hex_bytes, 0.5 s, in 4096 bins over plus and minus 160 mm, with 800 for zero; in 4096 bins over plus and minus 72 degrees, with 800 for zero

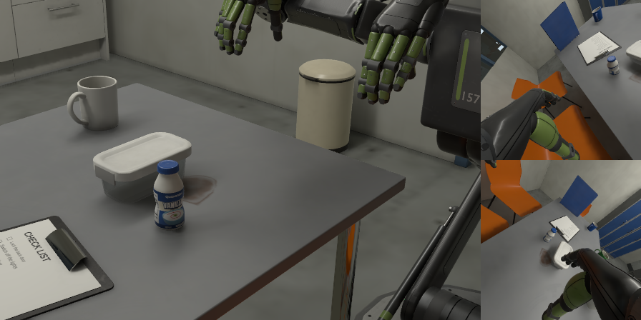R 36 335 1185, 0 100 0, -66 0 -75, 96, tips 15 -12 123, 21 106 124, 4 106 125, -13 107 122, -28 104 102. L 212 307 896, 0 100 0, 66 0 75, 96, tips 15 12 123, 21 -106 124, 4 -106 125, -13 -107 122, -28 -104 102. Camera 562, 1 44 90, 100 -2 0

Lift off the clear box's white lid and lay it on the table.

7FD7FFA338008008000008008008008008008008008008008008008008008008008037FFA2D800800800000800800800800800800800800800800800800800800800
